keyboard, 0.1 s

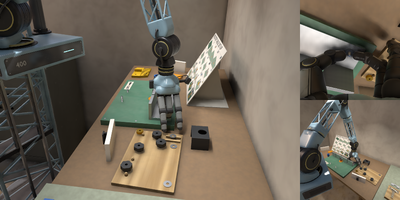R 60 479 856, 1 100 0, 19 0 -98, 15, tips 0 -22 157, 30 100 174, 0 16 160, -30 100 174. Base. Camera 518, 0 44 90, 100 1 0

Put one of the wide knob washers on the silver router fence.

> z2
